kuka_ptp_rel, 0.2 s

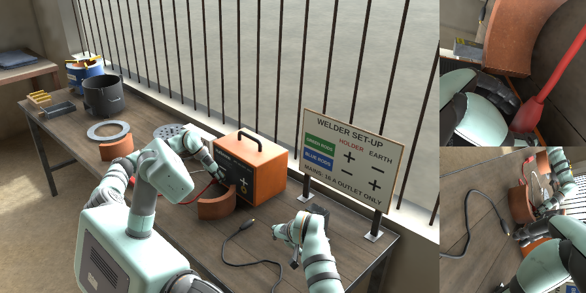R joints 41 96 6 130 -83 74 114, 444 -228 202, 42 0 -91, 0 100 0, 81, tips 13 -10 103, 18 89 104, 3 90 105. L joints 63 68 -28 83 -100 84 76, 636 299 65, 39 -1 -92, 2 100 0, 36, tips 14 -15 105, 18 -64 106, 4 -64 105. Torso joints 105. Base. Camera -211 -712 1010, 56 65 -52, 75 -67 -3

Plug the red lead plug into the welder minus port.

L: PTP_REL {A1 -0.15, A2 0.16, A3 0.11, A4 0.18, A5 0.08, A6 0.00, A7 0.02}
L: GRIP(28.0)
L: SET_thumb({thumb_x -1.0, thumb_y -5.2, thumb_z -0.1})
L: SET_index({index_x -0.2, index_y 6.1, index_z 0.0})
L: SET_middle({middle_x -0.1, middle_y 4.5, middle_z 0.1})
